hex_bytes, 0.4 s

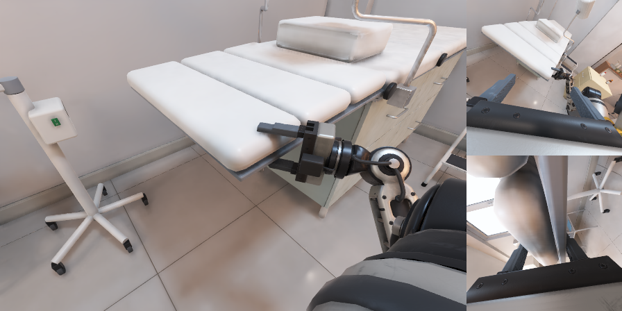R 59 247 351, -93 3 37, 3 100 0, 66. L -299 -16 114, 61 37 70, 79 -29 -53, 110. Camera 1007, 0 62 79, 100 0 0

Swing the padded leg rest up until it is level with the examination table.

8007D48008188008127E1800800800800800800000
